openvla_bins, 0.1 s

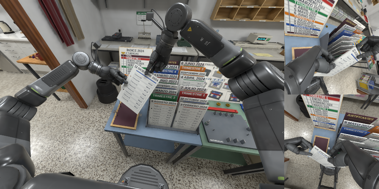R 24 -103 446, -55 81 20, 25 -7 97, 0, tips 15 41 125, 24 55 125, 7 54 125, -10 43 56, -22 42 51. L -81 -65 490, 78 59 -21, -35 14 -93, 0, tips 15 -40 124, 24 -54 126, 5 -54 125, -10 -40 61, -21 -40 55. Base. Head 8 45. Camera 599, 0 -70 -71

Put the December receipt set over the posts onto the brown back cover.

128 128 128 128 128 128 0 127 127 128 128 129 127 128 130 128 128 128 128 128 128 128 127 129 129 128 128 128 2 128 128 128 128 128 128 128 128 128 128 127 127 128 128 127 128 128 128 128 128
